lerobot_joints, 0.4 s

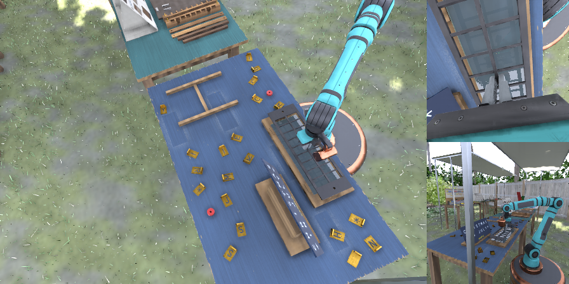R joints -21 -27 126 -1 80 -53, 362 115 922, 1 -1 -100, -96 26 -1, 6. Base. Camera 904 352 1918, -22 -44 -87, -80 60 -10
{"j1.pos": -21.2, "j2.pos": -26.8, "j3.pos": 126.2, "j4.pos": -0.5, "j5.pos": 80.4, "j6.pos": -53.5, "grip.pos": 6, "forward.pos": 0.0, "left.pos": 0.0, "turn_left.pos": 0.0}

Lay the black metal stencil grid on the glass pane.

{"j1.pos": -21.4, "j2.pos": -26.7, "j3.pos": 126.6, "j4.pos": -0.3, "j5.pos": 79.9, "j6.pos": -53.4, "grip.pos": 0, "forward.pos": 0.0, "left.pos": 0.0, "turn_left.pos": 0.0}
